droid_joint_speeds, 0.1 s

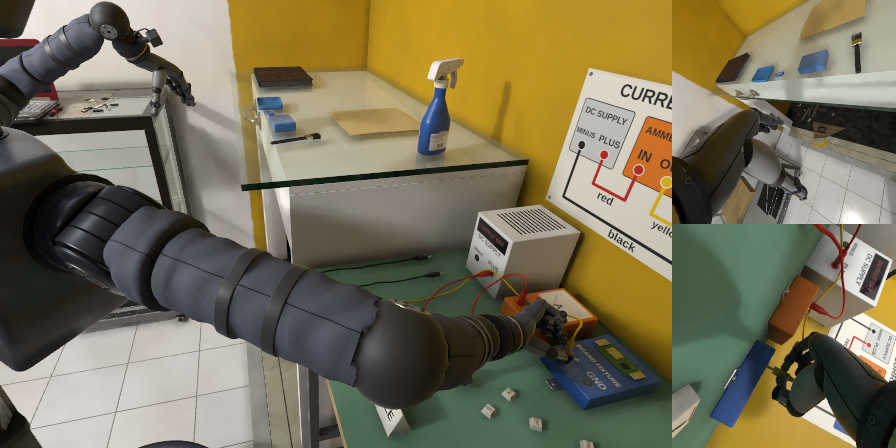R joints 25 87 -62 79 -29 -35 52, 477 -772 61, 20 -95 -25, 97 23 -6, 1, tips 20 33 107, 19 54 109, 7 45 62, -11 44 55, -22 42 51. L joints 100 49 -67 108 74 -97 54, 538 207 338, 0 0 -100, -100 0 0, 96, tips 15 12 123, 21 -106 124, 4 -106 125, -13 -107 122, -28 -104 102. Torso joints 703. Camera -150 -615 599, 76 39 -52, 47 -88 2

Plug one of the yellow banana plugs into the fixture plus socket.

[0.04, 0.00, 0.02, -0.05, 0.22, 0.21, -0.09, 1.00, 0.000, 0.000, 0.000, 0.000, 0.000, 0.000, 0.000, 0.000, 0.000, 0.000, 0.000, 0.000, 0.000, 0.000, 0.000, 0.00, -0.01, -0.01, -0.02, -0.01, 0.00, -0.01, 0.00, 0.000, 0.000, 0.000, 0.000, 0.000, 0.000, 0.000, 0.000, 0.000, 0.000, 0.000, 0.000, 0.000, 0.000, 0.000, 0.000]
